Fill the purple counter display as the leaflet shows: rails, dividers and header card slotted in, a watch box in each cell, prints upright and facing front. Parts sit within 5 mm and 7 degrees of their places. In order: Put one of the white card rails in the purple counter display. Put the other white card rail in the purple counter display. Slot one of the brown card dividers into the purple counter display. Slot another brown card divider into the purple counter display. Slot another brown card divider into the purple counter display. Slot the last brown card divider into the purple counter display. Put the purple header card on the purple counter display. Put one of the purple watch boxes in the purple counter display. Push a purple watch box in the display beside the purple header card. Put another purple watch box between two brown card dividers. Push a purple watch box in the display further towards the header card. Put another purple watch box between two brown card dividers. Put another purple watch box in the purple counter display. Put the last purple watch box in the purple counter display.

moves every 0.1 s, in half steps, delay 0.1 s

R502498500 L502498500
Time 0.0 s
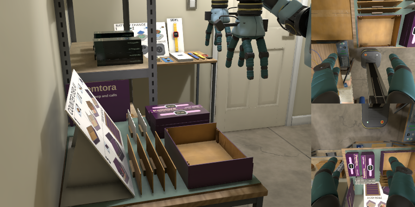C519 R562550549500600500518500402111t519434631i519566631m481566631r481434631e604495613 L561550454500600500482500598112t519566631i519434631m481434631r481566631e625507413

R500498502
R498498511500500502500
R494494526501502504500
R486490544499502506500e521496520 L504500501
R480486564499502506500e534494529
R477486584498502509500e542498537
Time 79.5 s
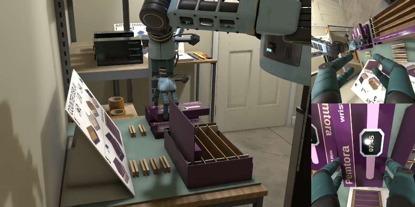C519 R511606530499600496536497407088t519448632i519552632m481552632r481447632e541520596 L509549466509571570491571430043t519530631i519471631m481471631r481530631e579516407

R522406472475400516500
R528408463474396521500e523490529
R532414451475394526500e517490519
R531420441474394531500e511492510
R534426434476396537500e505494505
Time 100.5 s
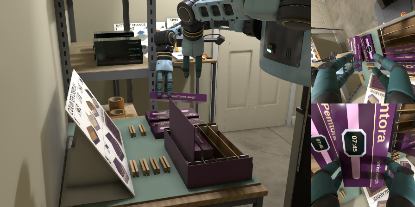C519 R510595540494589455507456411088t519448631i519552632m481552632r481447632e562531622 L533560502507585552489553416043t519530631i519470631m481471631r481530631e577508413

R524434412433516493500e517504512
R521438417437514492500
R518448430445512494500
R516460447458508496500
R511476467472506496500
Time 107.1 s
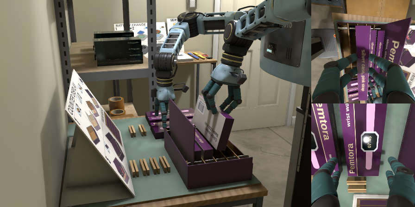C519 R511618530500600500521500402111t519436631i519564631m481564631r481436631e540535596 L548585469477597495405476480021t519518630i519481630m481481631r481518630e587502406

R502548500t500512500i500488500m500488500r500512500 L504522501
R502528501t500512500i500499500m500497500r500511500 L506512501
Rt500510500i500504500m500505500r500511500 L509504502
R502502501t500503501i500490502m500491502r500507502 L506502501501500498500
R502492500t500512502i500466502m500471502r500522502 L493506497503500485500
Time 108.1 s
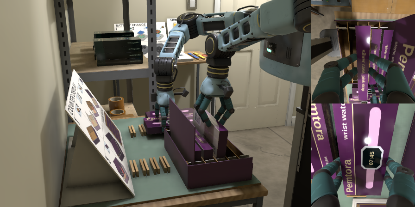C519 R511619530500600500522500402088t519449632i519554632m481553632r481448632e540536595 L544593468496600499402496479021t519518630i519481630m481481631r481518630e582508407

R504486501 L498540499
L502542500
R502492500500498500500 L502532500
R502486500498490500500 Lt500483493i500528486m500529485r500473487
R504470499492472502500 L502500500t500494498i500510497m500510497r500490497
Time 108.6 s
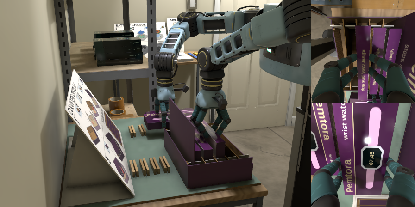C519 R511616530500600500522500402088t519449632i519554632m481553632r481448632e540535596 L543601468500600500402500479021t519518630i519481630m481481631r481518630e578514408

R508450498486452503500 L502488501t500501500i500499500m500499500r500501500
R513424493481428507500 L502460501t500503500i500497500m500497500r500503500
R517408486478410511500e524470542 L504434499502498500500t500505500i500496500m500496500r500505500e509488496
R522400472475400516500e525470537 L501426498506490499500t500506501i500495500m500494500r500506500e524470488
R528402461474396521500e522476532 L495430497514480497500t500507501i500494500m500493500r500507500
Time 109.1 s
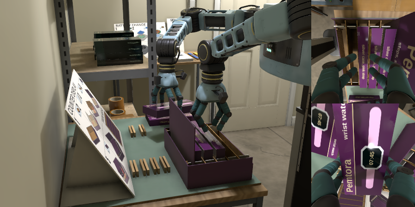C519 R513602529498599487564492424088t519449632i519554632m481553632r481448632e544531603 L543594468500600500402500478030t519523630i519477631m481477631r481523631e579512407

R532406451473394527500e518482523 L478424495527458494500t500506501i500494500m500494500r500506500
R530408444474394531500 L455406492540436486500t500504500m500496500
R532414437476396537500 L425392489552416475500
R533422431477398540500 L405384488559404463500
R534426426476400545500 L390382487561400453500
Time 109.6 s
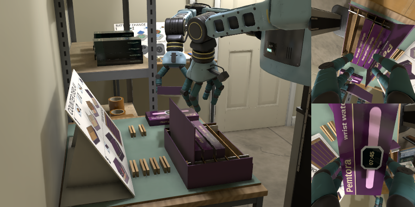C519 R518584518495594467599501487088t519449632i519554632m481553632r481448632e548527608 L536577468503598522416514448043t519530631i519471631m481471631r481529631e586509402

R535432422477402549500 L388384487561404444500
R536436419476406553500e487490478 L401398491553420446500
R537442415477408559500 L421416494544436451500
R537448411476410563500 L450444495529458466500
R538456409478414565500 L473466498518476479500
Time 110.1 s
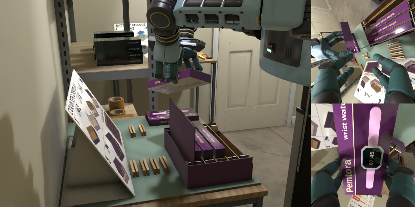C519 R526568498492583445569544557088t519449632i519554632m481553632r481448632e545525604 L512552466509575565481566427043t519530631i519470631m481470631r481530631e581513405

R535472416480426562500 L490486500
R530486427482440554500 L498496500503496497500
R520502452486458538500
R510508475491474525500
R504508493 L502498501
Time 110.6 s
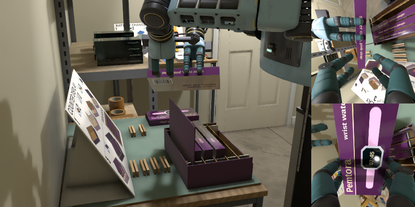C519 R531563483491573432516568571088t519449632i519554632m481553632r481448632e541526597 L509549466509571570490571430043t519530631i519470631m481470631r481530631e579514408

hold
hold
hold
hold
L506506507
L507514513501500498500
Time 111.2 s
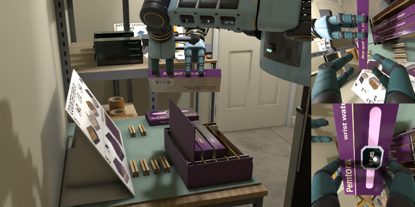C519 R532564482491571430509570570088t519449632i519554632m481553632r481448632e541527596 L509549466509571570491571430043t519530631i519470631m481470631r481530631e579514407

L510526524501500496500
L512534532503502495500
L513536536501502496500
L514534534501500496500t500494500i500505500m500506500r500494500
L512524524501500496500t500488500i500512500m500512500r500488500
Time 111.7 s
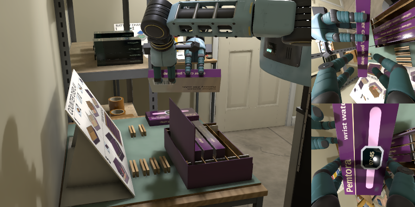C519 R532564482491571430509570570088t519449632i519554632m481553632r481448632e541527596 L511555471511570571492572431043t519530631i519470631m481470631r481530631e578516408

L507514513t500488500m500512500r500488500
Lt500489500i500512500m500512500r500488500
Lt500497498i500506498m500507497r500495498
Lt500488494i500521491m500522490r500481491
Rt500520501i500466500m500470500r500534499 Lt500479489i500533481m500535480r500468482
Rt500507500i500489501m500490501r500511501 Lt500476488i500535479m500537478r500465479
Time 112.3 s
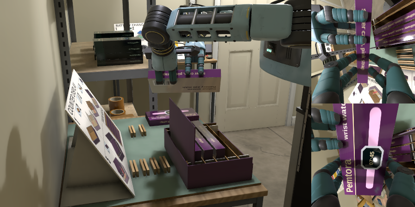C519 R532565482492571430510570570088t519449632i519554632m481553632r481448632e540527596 L512558474513569571493572431022t519519630i519480631m481480631r481519631e577517408

R504492507t500499500i500501500m500501500r500499500 Lt500477489i500534480m500536479r500466480
R506474527t500497500i500503500m500503500r500497500 L504498501
R509456547t500496501i500504501m500504501r500496501 L506494501497502505500
R508462560500500502500t500489500i500508500m500509500r500490500 L518484500491510514500m500535480
R505484567507498503500m500507499r500492499 L536476498484518526500
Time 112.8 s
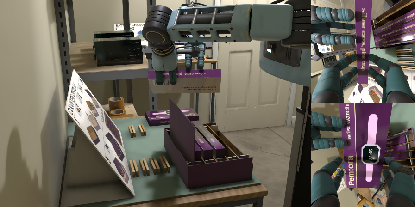C519 R532561485491571430509570570096t519446632i519558632m481557632r481444632e543526600 L512558474512569571493572431021t519518630i519481630m481481630r481518630e577517408

R500516580519492504500i500503499m500504499e534498547 L568482494471534544500
R499542599536488506500e532498542 L598498495460548557500
R496562620553482506500e532494538 L620522504451560563500
R493570637565476505500 L625542518445570562500e555450479
R491576646571472504500 L617562536438576558500
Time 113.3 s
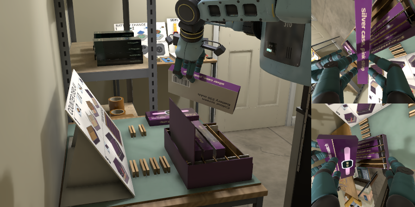C519 R532566507493584446501554584111t519436631i519564631m481564631r481436631e550525611 L529559474500588548448541425021t519518630i519481630m481481630r481518630e588509400

R489578646572472501500 L603572554434578551500
R493586645572472499500 L584576567434576540500
R494592641565474497500 L568572572438572531500
R501602635549480497500 L557558558447558521500
R508610628528488497500 L547540542462542513500
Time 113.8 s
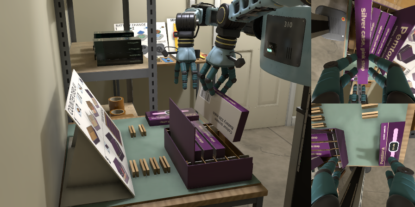C519 R530585539499600491481508598111t519436631i519564631m481564631r481436631e555527616 L549575485482598506408486462021t519518630i519481630m481481630r481518630e585497411

R513612616 L532520521477524506500
R516604601
R513582581504500501500
R508558560
R504532536
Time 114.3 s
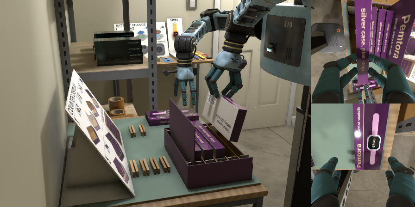C519 R532606561500600499478501598111t519436631i519564631m481564631r481436631e569534626 L553579489478598495405478479021t519518630i519481630m481481630r481518630e580493423

L502498500
hold
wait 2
Lt500479490i500534480
hold
hold
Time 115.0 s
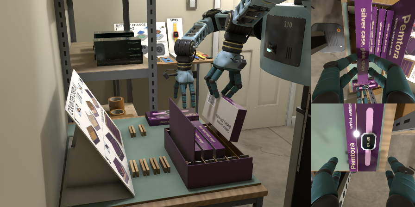C519 R532610566500600500478500598111t519436631i519564631m481564631r481436631e572534627 L553579489479598495405478479021t519518630i519481630m481481630r481518630e579493423

hold
R502510500 L503510497499500502500
R504524499 L501520496
R504546499500502500500 L501536494499500504500
R504562499 L499542494
R503568497500504502500 L499542496
R506562499t500505500i500494500m500495500r500506500 L501534498500502502500e489508513
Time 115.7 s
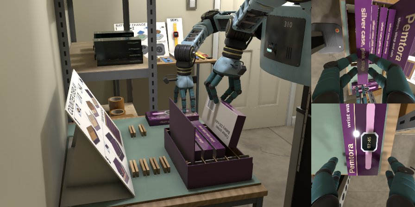C519 R532617566500600500479500598111t519436631i519564631m481564631r481436631e570536626 L553584488477597495405476479021t519518630i519481630m481481630r481518630e578494425

R506544499t500511500i500488500m500489500r500512500 L503522497
R504524499t500511500i500488500m500489500r500511500 L506512499
Rt500510499i500490499m500490499r500510499 L508504500
Rt500503501i500493502m500494502r500507502 L506502501500500498500
R502492500t500513502i500474502m500476502r500524502 L493506496503500487500
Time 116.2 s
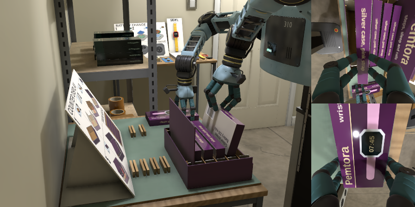C519 R533626566500600500480499598093t519446631i519555630m481556631r481445631e568538625 L553589488476597495405476479021t519518630i519481630m481481630r481518630e576496426

R502480500t500525502i500457499m500458500r500541499 L478512493506500474500
R501458498t500529500i500454496m500455497r500546496 L469520491507498468500
R501438498 L471526490507500468500
R502444500 L480532492505500478500
R503464497 L488534495503500487500
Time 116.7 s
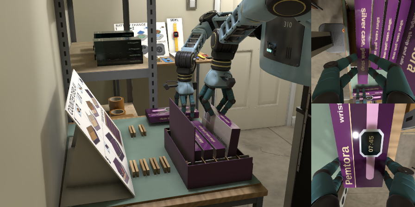C519 R532620565500600500480500598088t519447632i519552632m481552632r481447632e570537626 L549593487494600498403493478021t519518630i519481630m481481630r481518630e573503423

R502480489 L498540499
R501482479 L500542498
R497472462e467492483 L501532498
R495462446e455488474 L501516498t500484494i500527486m500528486r500474487
R494450432 L503502497t500494499i500510497m500510497r500490497
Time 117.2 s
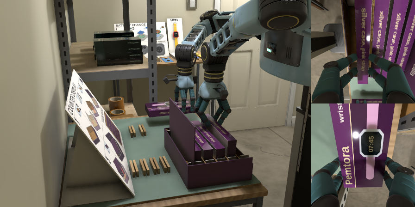C519 R532614563500600500480500598088t519447632i519552632m481552632r481447632e568535625 L547601487500600500402500478021t519518630i519481630m481481630r481518630e570509424

R493446426 L503490497t500501500i500499500m500499500r500501500
R492444422 L504460499t500503500i500497500m500497500r500503500
R494444421498500500500 L504434499502498500500t500504500i500496500m500496500r500504500
R493444419 L500424500506492499500
R493442419494502501500 L494430499514480497500t500505500i500495500m500494500r500506500
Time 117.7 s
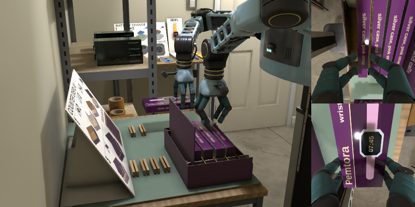C519 R530603547500600501480499598088t519447632i519552632m481552632r481447632e556532617 L547596487499600500402499478027t519521630i519478631m481478631r481521630e572507423

R492444422476510502500 L468430503525460492500t500506500i500494500m500494500r500507500
R492444424453520503500 L436426507540438486500t500506500m500495500
R493446428435526503500 L398422514552418475500i500496500m500497500
R494444430424530501500e544506547 L373424520560404465500t500502500
R492446430421530498500e547510544 L355428522561400455500t500501501r500501501
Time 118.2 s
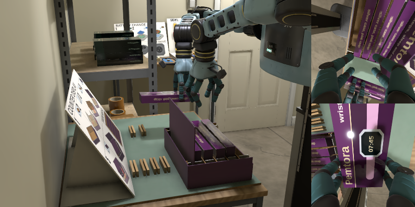C519 R528591529498598479489520597088t519447632i519552632m481552632r481447632e552531613 L538580489504598522416515448042t519529630i519471631m481471631r481529630e576507415

R492448432423528496500e544512537 L353434522559404447500
R492454438433522495500e531512526 L369442519553420446500
R494460448450516495500 L395452517544436453500
R498472464469510497500 L433466512531458466500
R501482477 L463478507520474479500
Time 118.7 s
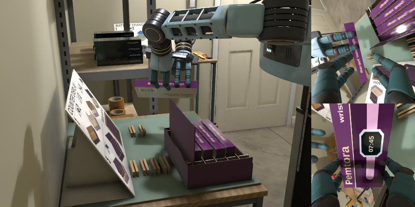C519 R526581515492577437506563577088t519447632i519552632m481552632r481447632e560533620 L510567494509580560470560425044t519530631i519470631m481471631r481530631e569518420

L486490501
hold
hold
L502498500
hold
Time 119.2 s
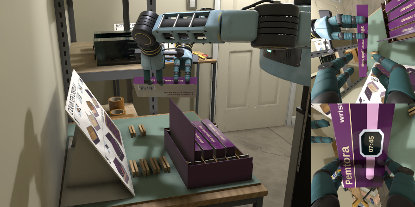C519 R525578511491571430509570570088t519448632i519552632m481552632r481447632e560533620 L503563496509571570490570430044t519530631i519470631m481471631r481530631e567521423

L502500500
L503504503
L505512511502498500500
L507522521501498498500
L508530527
L507534531500496498500
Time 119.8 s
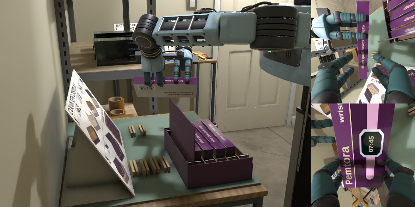C519 R525578511491571430509570570088t519448632i519552632m481552632r481447632e560533620 L503566498509570570491571430044t519530631i519470631m481471631r481530631e567522424

L507532529500496498500t500494500i500505501m500506501r500493500
L505522521t500488500i500511501m500512501r500487500
L504512509t500488500i500511500m500512500r500487500
L505504503t500489500i500513500m500512500r500489500
Lt500499500i500503500m500501500r500499500
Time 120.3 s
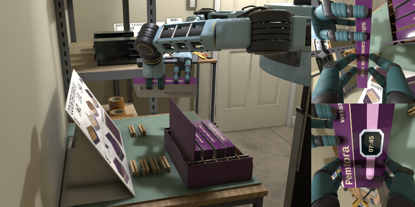C519 R525578511491571430509570570088t519448632i519552632m481552632r481447632e560533620 L504571503509571570493571430026t519520631i519478631m481478632r481520632e565524426

R503496497499500502500 Lt500490496i500515495m500517494r500485494
Rt500521501i500466499m500467499r500534499 L504500499t500481490i500529485m500531484r500470484
R502494500t500507501i500489501m500489501r500512501 Lt500473486i500539477m500541475r500461476
R503490505t500499500i500501500m500501500r500499500 Lt500475487i500538477m500540476
R506472525t500497500i500502500m500503500r500497500 Li500537478r500463477
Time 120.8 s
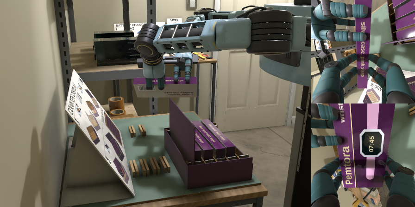C519 R525578511491571430509571570091t519447632i519554632m481554632r481447632e560533620 L504571503509570570493571430021t519517630i519481631m481481631r481517631e566524426

R509454545t500495500i500503500m500503501r500495500 L505496497t500476488
R511444555t500490500i500508500m500509500r500491500 L517486492500500500500
R510446551t500492500m500507500 L531476484
R507464531m500505499 L557476470
R505482513 L578478457
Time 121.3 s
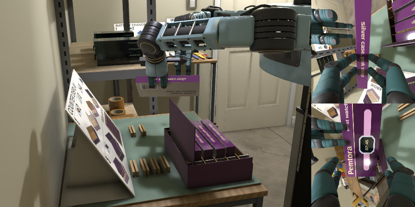C519 R526569521490570430509571570110t519436632i519563631m481563632r481437632e568531626 L507569502508571570494571430021t519517630i519481631m481481631r481517631e567523424

L599486448499504504500
L608490446493512512500e570464415
L615496448474532537500
L618498453455554560500
L619504457437576574500
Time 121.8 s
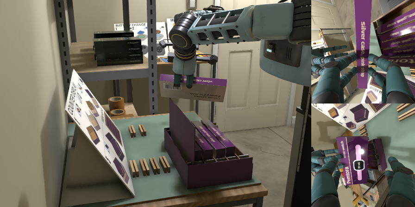C519 R527567521491570430509571570111t519436632i519564631m481564631r481436631e570531627 L525567492506575566483566427021t519517630i519481631m481481631r481517631e580515406

L620510459427588575500
L618522468421596566500
L614530477418596554500
L595542500423588539500
L574548519432574526500
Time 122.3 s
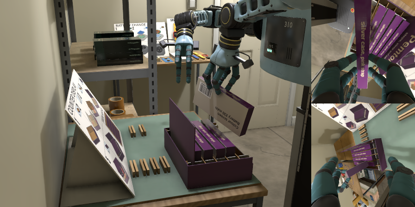C519 R527567521491570430509571570111t519436632i519564631m481564631r481436631e570531626 L553572483485597517414496448021t519517630i519481631m481481631r481517631e590499405

L555538522454550513500
L542522511475526506500
L527508500490510502500
hold
hold
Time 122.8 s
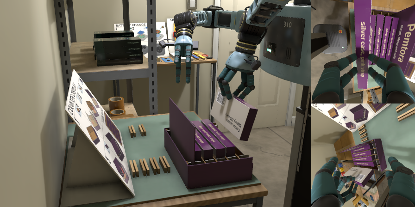C519 R527567522491570430509571570111t519436632i519564631m481564631r481436631e570531626 L562579485478597495405477479021t519517630i519481631m481481631r481517631e584491420

Lt500477489i500538477
hold
hold
hold
L501508498501500498500
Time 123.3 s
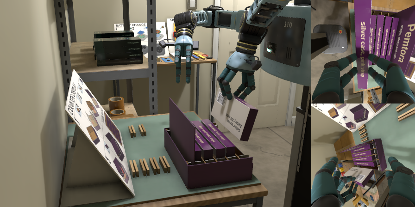C519 R526567522491570430509571570111t519436632i519564631m481564631r481436631e570531626 L562579485478597495405477479021t519517630i519481631m481481631r481517631e584490420

L499520496503500493500
L495534497504502491500e484518502
L493542497504502489500
L489542496505502485500
L486538495504500483500
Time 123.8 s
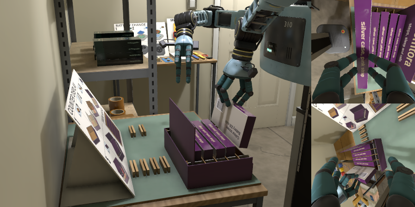C519 R527567522491570430509571570111t519436632i519564631m481564631r481436631e570531626 L561585485484599498404484479021t519517630i519481631m481481631r481517631e581493420

L484530493504500483500
L484524493505500485500
L484516493505500485500
L484512493505500485500
L486514495
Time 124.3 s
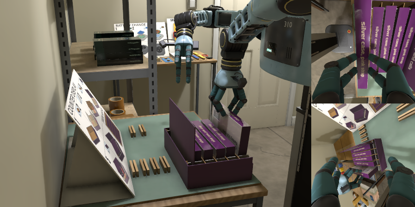C519 R527567522491571430509571570111t519436632i519564631m481564631r481436631e570531626 L558591484496600501402496479021t519517630i519481631m481481631r481517631e577501418

L493520497501500494500
L500528498
L502534500500500498500
L504538499
L504540499
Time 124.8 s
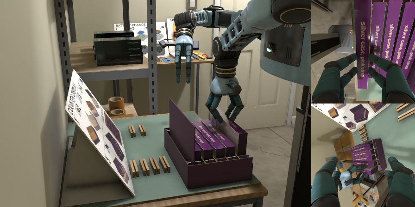C519 R527567522491570430509571570111t519436632i519564631m481564631r481436631e570531626 L556597484502600502402502479021t519517630i519481631m481481631r481517631e575505418

L503530497
L504516499t500482493i500530485m500531484r500471485
L502502500t500494498i500511496m500511496r500489496
L504488499t500501500i500499500m500499500r500501500
L504456499t500503500i500497500m500497500r500503500
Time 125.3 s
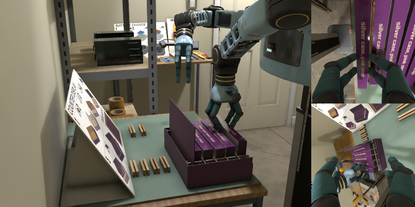C519 R527567522491570430509571570111t519436632i519564631m481564631r481436631e570531626 L556602484502600502402502479022t519518630i519480631m481480631r481518631e573508420

L503422497t500500499i500500499m500500499r500501500
L502392500t500501500i500499500m500499500r500501500
L502380500t500509501i500492500m500491500r500510500e541452480
L502384500t500522501i500479500m500479500r500522500e538456485
L502398500t500532501i500469500m500469500r500532500e532464488
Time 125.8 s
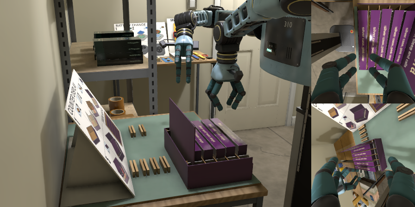C519 R527567522491570430509571570111t519436632i519564631m481564631r481436631e570531626 L556583484501600502402502479035t519525631i519474631m481474632r481525631e578501416

L502432500t500537500i500463500m500464500r500537500e519480493
L501464498m500473499e510490498
hold
hold
Lr500502499
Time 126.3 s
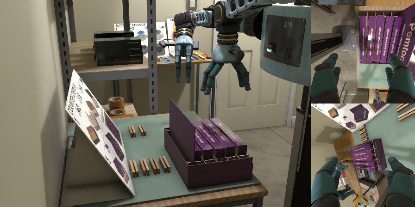C519 R527567522491570430509571570111t519436632i519564631m481564631r481436631e570531626 L556572484502600502402502479112t519566631i519435632m481435632r481565632e583496415

hold
hold
hold
hold
hold
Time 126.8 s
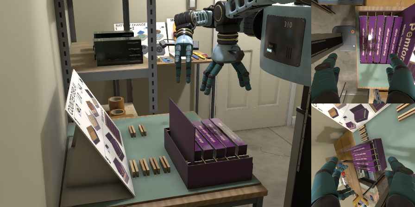C519 R527567522491570430509571570111t519436632i519564631m481564631r481436631e570531626 L556572484502600502402502479112t519566631i519434631m481434631r481566631e583496415

hold
hold
hold
hold
hold
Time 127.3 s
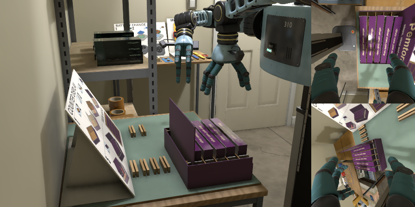C519 R527567522491570430509571570111t519436632i519564631m481564631r481436631e570531626 L556572484502600502402502479112t519566631i519434631m481434631r481566631e583496415

done
